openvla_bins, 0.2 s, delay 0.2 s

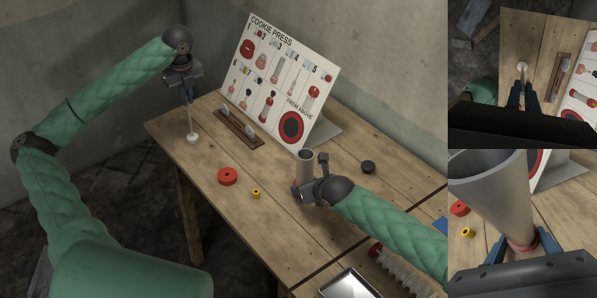R 230 104 1441, -24 -2 97, 93 -30 22, 60. L -112 -148 1534, 7 71 70, 88 -37 30, 11. Base. Camera 1117, -7 -72 -69

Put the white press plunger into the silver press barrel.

128 128 128 128 128 128 117 128 126 126 128 128 128 0 128 128 128
